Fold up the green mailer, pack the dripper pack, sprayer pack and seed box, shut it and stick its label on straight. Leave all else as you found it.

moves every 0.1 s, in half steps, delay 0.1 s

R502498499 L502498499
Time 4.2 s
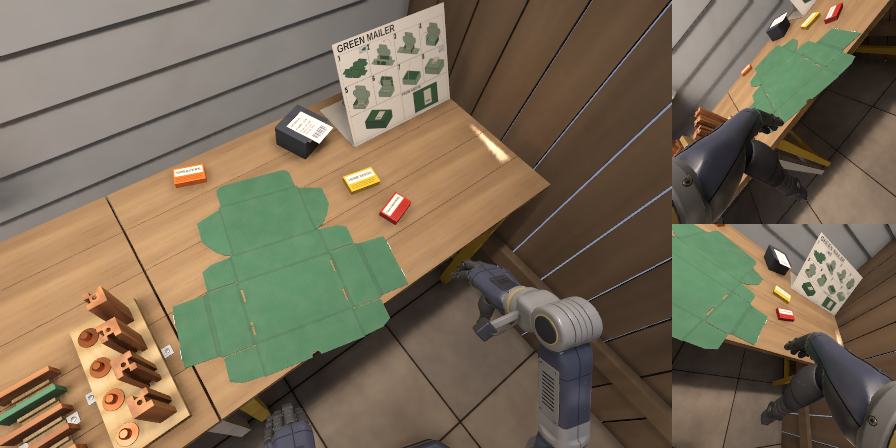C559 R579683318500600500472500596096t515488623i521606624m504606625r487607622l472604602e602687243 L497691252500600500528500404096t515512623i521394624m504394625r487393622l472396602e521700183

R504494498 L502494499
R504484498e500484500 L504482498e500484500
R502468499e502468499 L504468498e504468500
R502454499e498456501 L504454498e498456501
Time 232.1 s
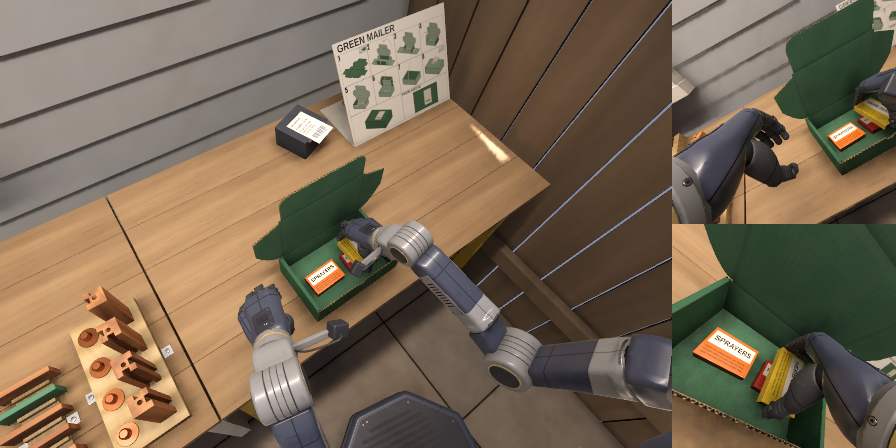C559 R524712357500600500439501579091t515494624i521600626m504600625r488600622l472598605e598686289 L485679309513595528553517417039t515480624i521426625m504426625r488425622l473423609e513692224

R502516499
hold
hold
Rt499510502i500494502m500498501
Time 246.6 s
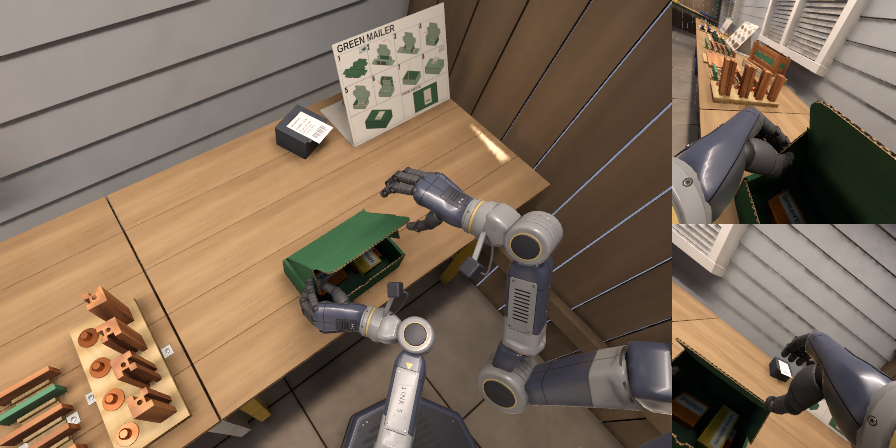C559 R533653352460587528431451553067t516506625i521588625m504588626r488588621l472590609e588681284 L499691327456543579589512543000t515463624i521448626m504448624r487444621l473451609e528695227

R433534511496474489500
R470532496499486494500e496498500
R505530479e516518480 Lt498493498i500507498
R517524477501500502500e526522477 Lt499498499i500502499
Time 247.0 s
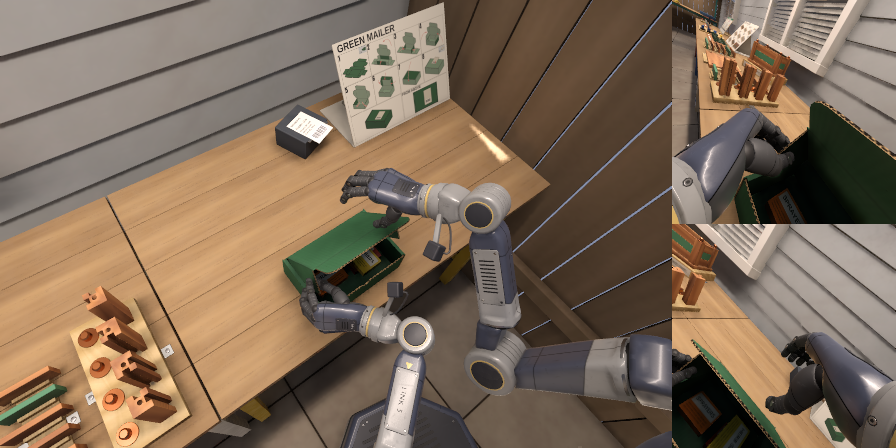C559 R522660353463591520420458542067t516506625i521588625m504588626r488588621l472590609e586680285 L499691327456543579589512543000t515462624i521448626m504448624r487444621l473451609e528695226

R515518482 Lt500501500i500499500m500499500r500499500l500499500
R509512491t500499500 Lt500502500i500497500m500497500r500497500l500497500
L501500502500500500500t500502500i500494500m500496500r500496500l500496500
Rt500497500 L503498501t500503499i500493500m500495500r500495500l500495500
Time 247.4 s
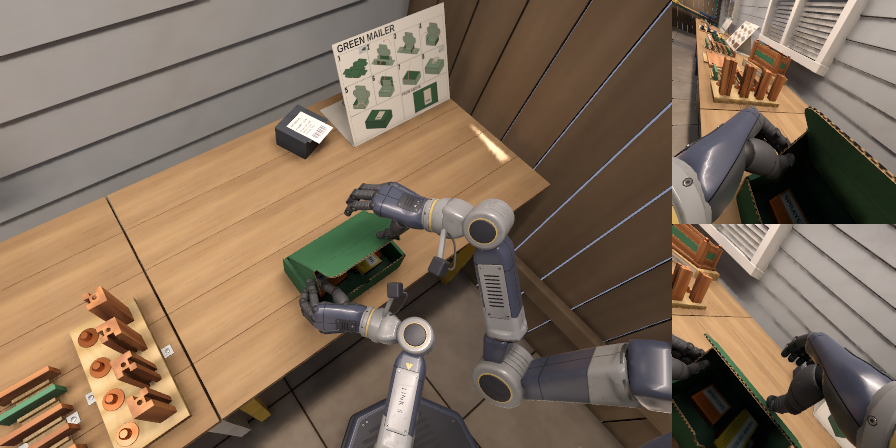C559 R525663350463591520420458542066t515507625i521588625m504588626r488588621l472590609e589682283 L499691327456543579589512543003t515466625i521448626m504446624r487443621l473449609e528695227

Lt500511500i500484499m500488501r500490500l499484500
Li500484500m500486501r500489501l499483500
Lt500507500i500489500r500492501l500487500
Rt500497500 L503498501l500492500
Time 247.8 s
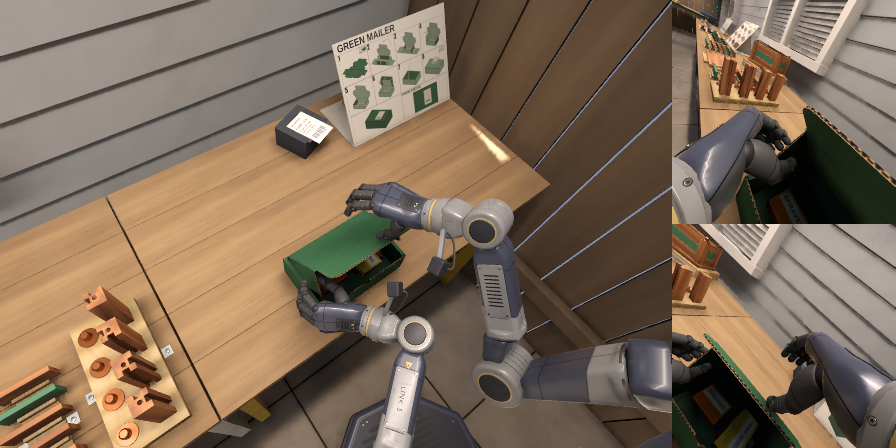C559 R524663350463591520420458542066t515507625i521588625m504588626r488588621l472590609e589682283 L499691327456543579589512543028t515475625i521431626m504433625r487431621l472433609e528695227

Rt501497499
Rt501496499
L504498495t500503500i500497499m500497500r500497500l500496500
L508486477t500505500i500495499m500494500r500495500l500495500
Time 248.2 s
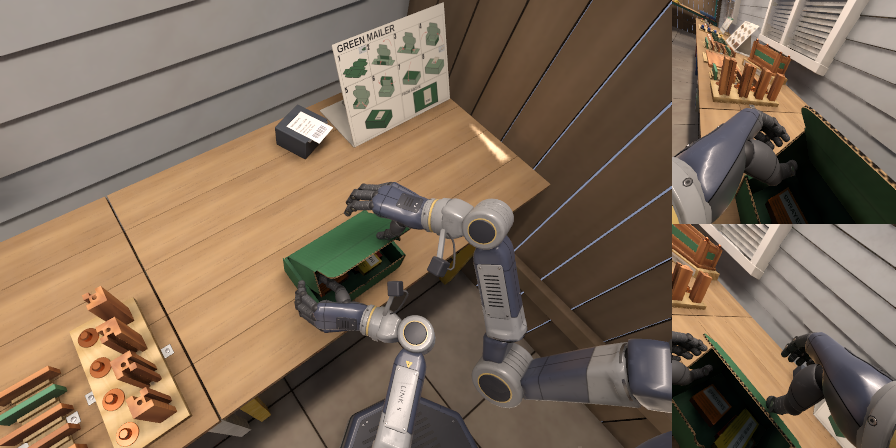C559 R524663350463591520420458542067t515506624i521588625m504588626r488588621l472590609e589682283 L499691327456543579589512543031t515476624i521430626m504430625r487430622l472427610e528695227

Rt500497500 L509474458i500496500m500495500
L511468449e571496447
L511468446r500499500
L511472453
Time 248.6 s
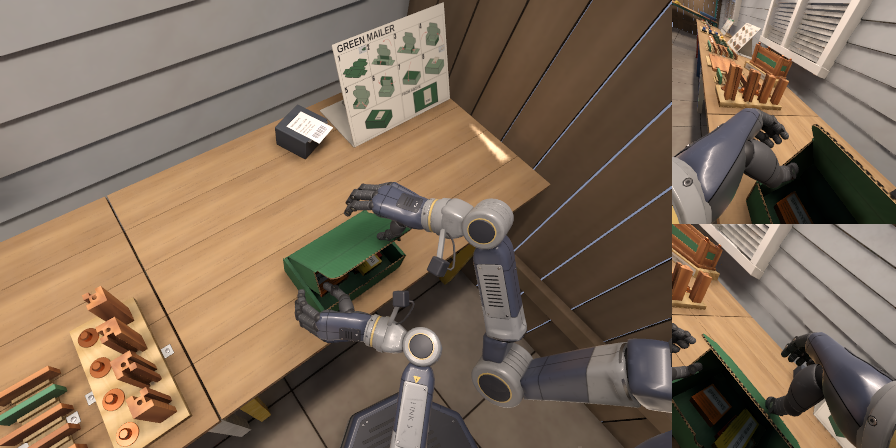C559 R524663350463591520420458542068t515505624i521588625m504588626r488588621l472590609e589682283 L501686319456543579589512543041t515481624i521425625m504425625r487425622l472423610e542694216

Rt499498500 L509478466
L504488482
hold
Rt499499501 L501500497
